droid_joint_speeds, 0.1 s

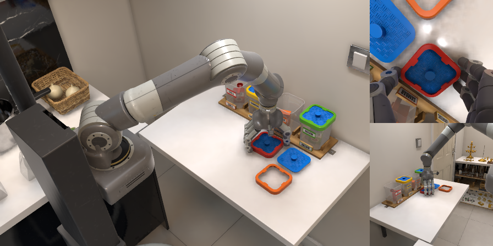R joints 40 63 34 91 -61 48 -128, 626 -160 26, 0 1 -100, -66 75 1, 125, tips 0 -77 176, 30 64 178, 0 72 178, -30 64 178. Torso joints 907. Camera -301 -829 1193, 46 58 -67, 71 -70 -11

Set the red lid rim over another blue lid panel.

[0.00, 0.00, 0.00, 0.00, 0.00, 0.00, 0.00, 0.28, 0.000, -0.009, -0.004, 0.000, 0.000, 0.000, 0.000, 0.022, -0.005, 0.000, 0.000, 0.000, 0.000]
